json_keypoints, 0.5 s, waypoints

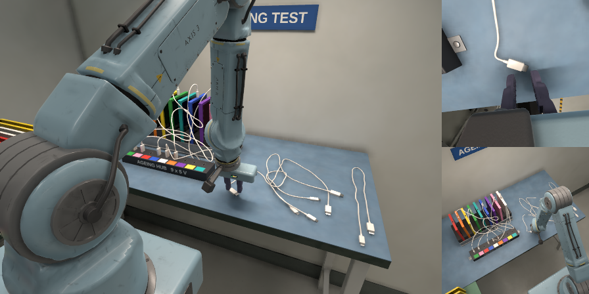R 493 -42 835, 22 -1 -98, 0 -100 1, 24. Camera -77 -248 1271, 82 34 -45, 38 -92 0
{"arm": {"points": [466.9, -40.9, 951.8, 493.4, -19.8, 834.6, 493.3, -63.5, 834.8]}}

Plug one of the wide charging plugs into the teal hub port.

{"arm": {"points": [563.8, -37.8, 961.4, 521.7, -16.9, 848.8, 521.8, -60.6, 849.1]}}
